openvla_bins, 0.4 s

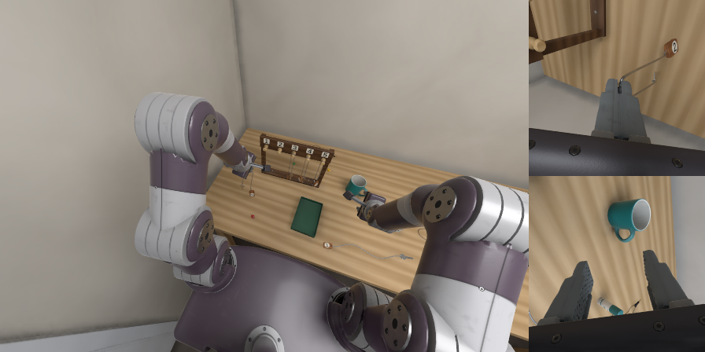R 393 101 695, 31 -7 95, 32 -93 -17, 57. L -64 -31 746, 10 12 99, -42 90 -7, 2. Camera 1633, 0 -60 -80

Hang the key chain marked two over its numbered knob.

128 128 128 128 128 128 153 184 95 153 144 145 101 0
